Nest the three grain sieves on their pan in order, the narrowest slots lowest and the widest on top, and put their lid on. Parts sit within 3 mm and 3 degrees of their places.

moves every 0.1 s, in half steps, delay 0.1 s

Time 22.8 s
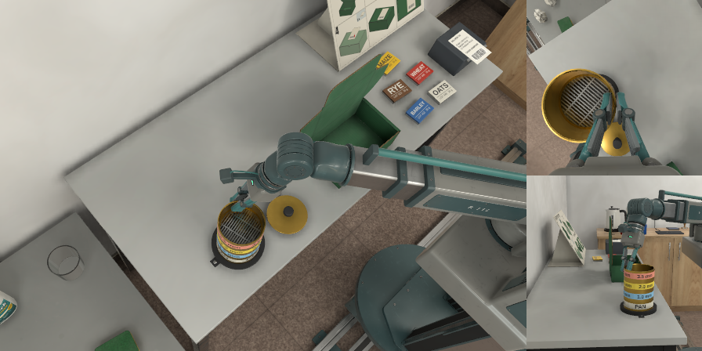C563 R512746356457590494481498598012e561697358

hold
hold
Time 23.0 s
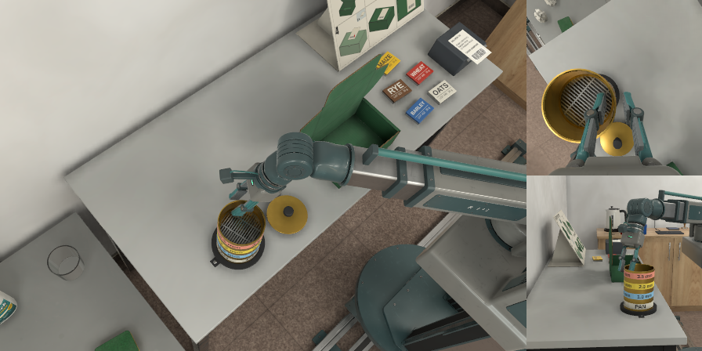C563 R512746356458590494481498598027e561697358

hold
R504478501
R513456503500498500505
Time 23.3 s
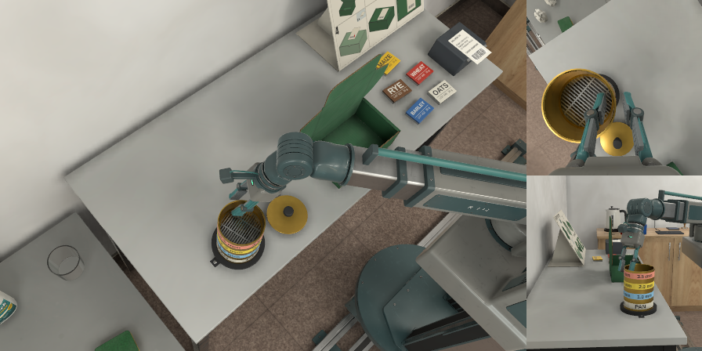C563 R512746356458590494481498598027e561697358

R541440510501492498500
R570442518502482497512
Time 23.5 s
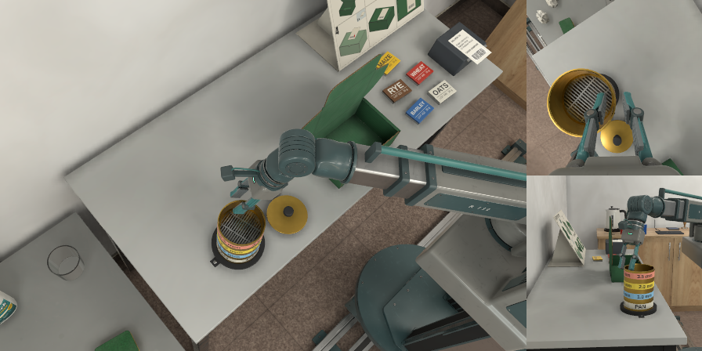C563 R513742356458590493481498598027e561695358

R594466524502470494500
R605496525502462494507
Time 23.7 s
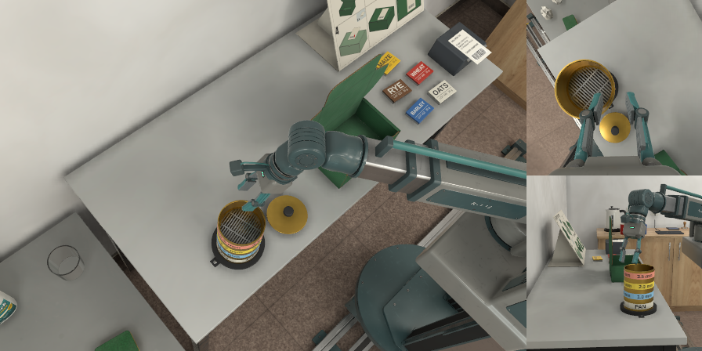C563 R518737358459591492476498597039e565691359

R604524524502456491500
R598544522501454493507
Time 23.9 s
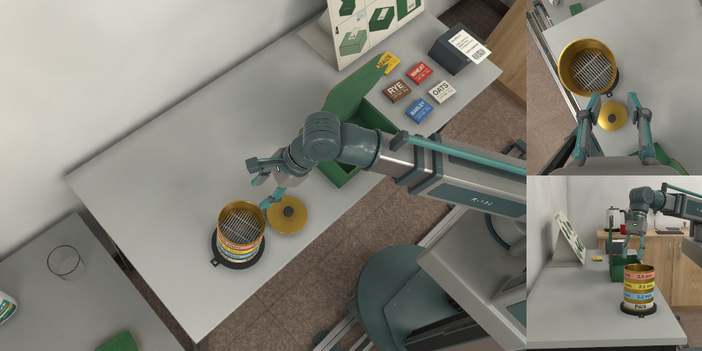C563 R527737360462592488466498594045e571690363

R586562520501452493500
R576576517499452494504
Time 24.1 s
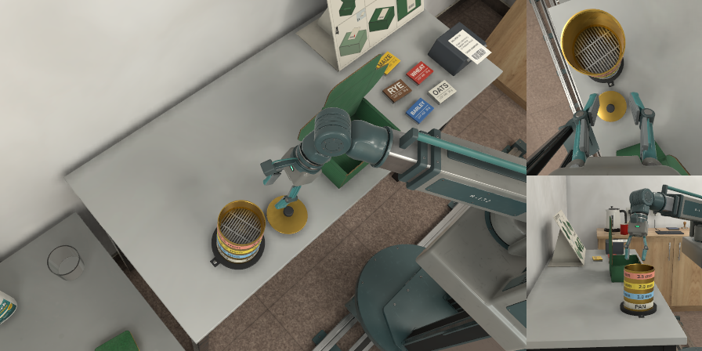C563 R534741362465592484454498589051e577692366

R560592515501454496500
R545600511500458497500
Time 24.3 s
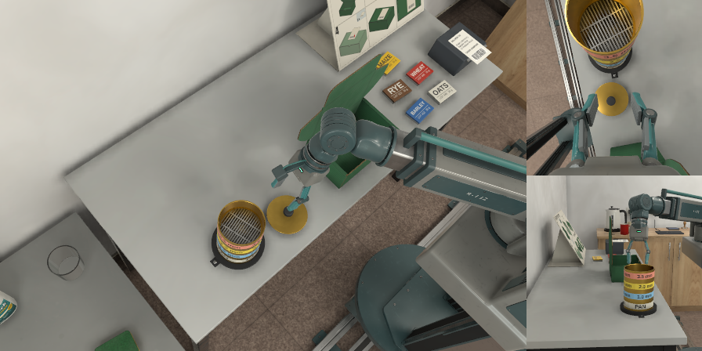C563 R540747363469593479443499582054e581696369

R529594505500468497500
R517576504498478499500
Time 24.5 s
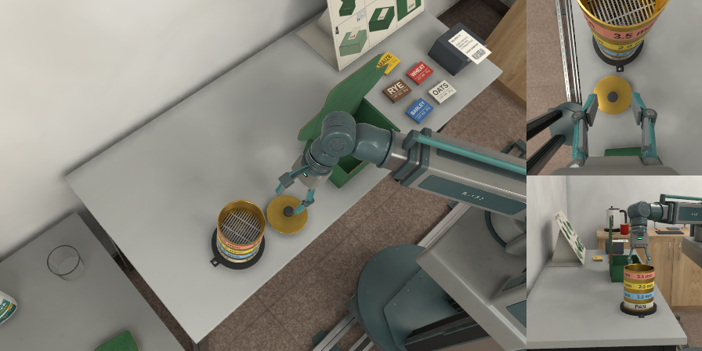C563 R544755364472593476434499575054e584702371

R509548502
hold
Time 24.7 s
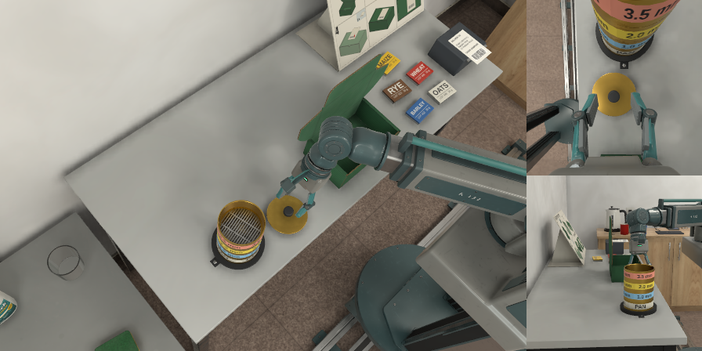C563 R545761364474593474429500571054e584708372

hold
hold
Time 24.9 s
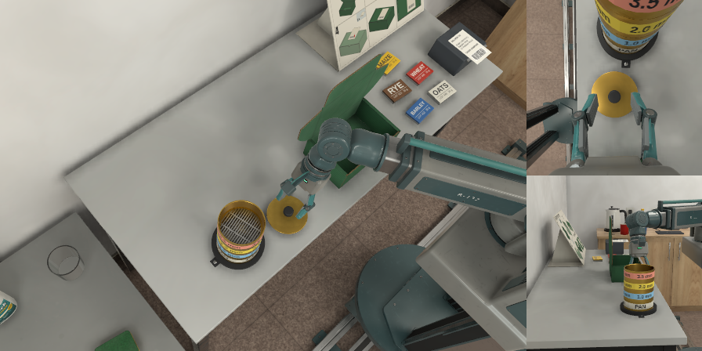C563 R545763364474593473429500570054e584710373

R500502500
hold
R500504500
R498514499
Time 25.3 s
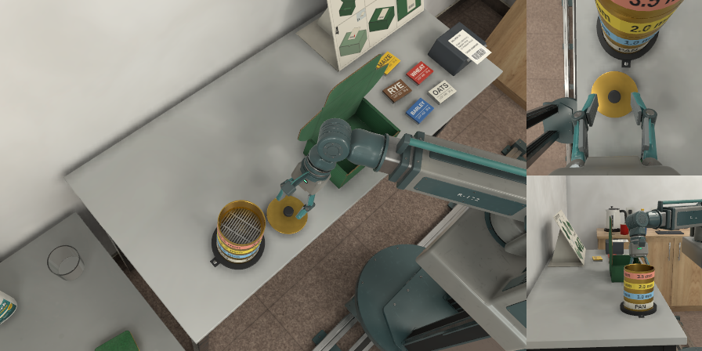C563 R545763364474593473429500570054e584710373

R498528499500500500496
R498542499
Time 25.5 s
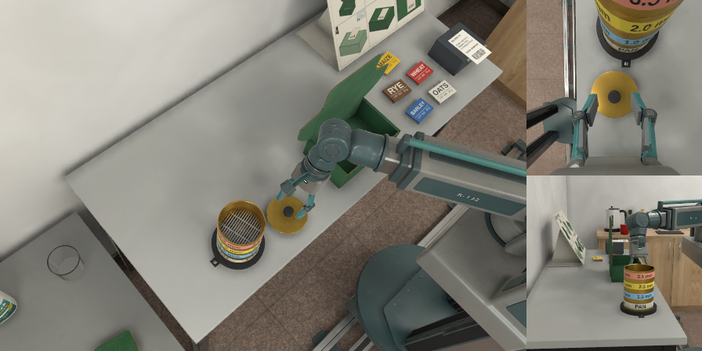C563 R545763364474593474429500570054e584711373

R500548500500500500495
R500544500
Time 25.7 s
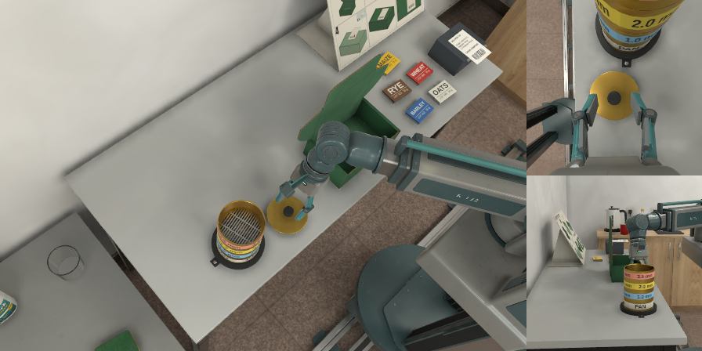C563 R545766364474593473429500570052e584713373

R500534500
R500522500
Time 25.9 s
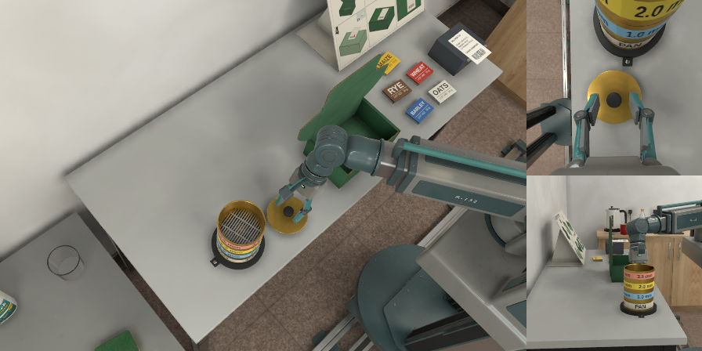C563 R545770364474593473429500570049e584716373

hold
hold
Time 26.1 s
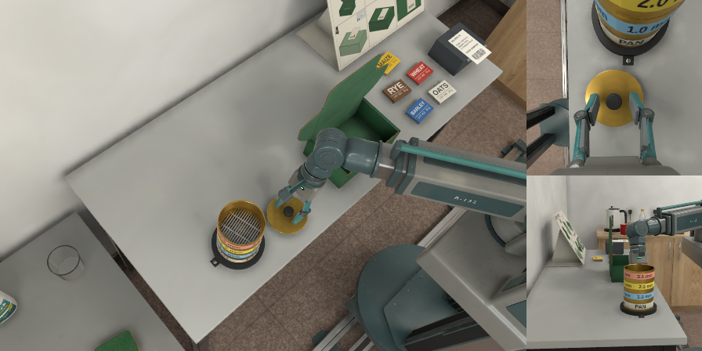C563 R545773364474593473429500570049e584718373

R500500500500500500460
R500500500500500500460
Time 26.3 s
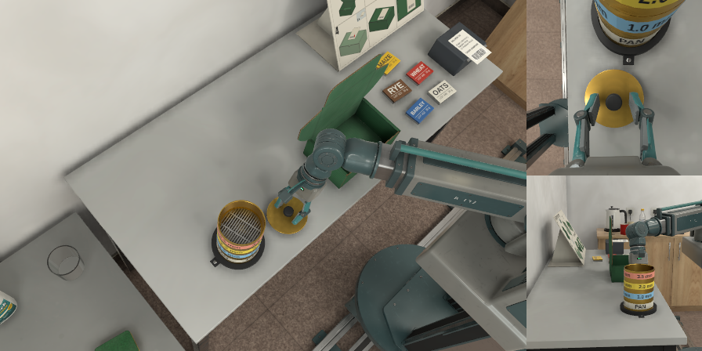C563 R545773364474593473429500570049e584718373

R500500500500500500460
R500500500500500500460
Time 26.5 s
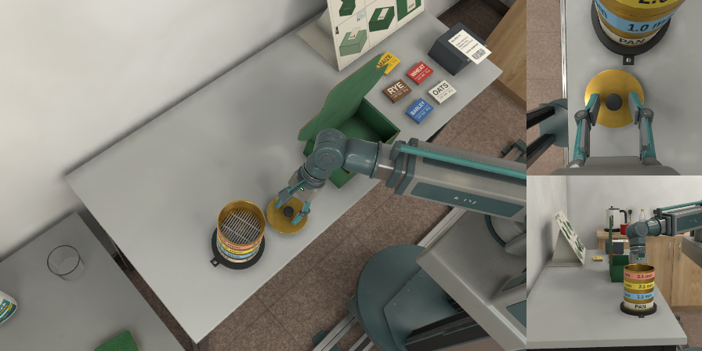C563 R545773364474593474429500570043e584718373

R500500500500500500468
hold
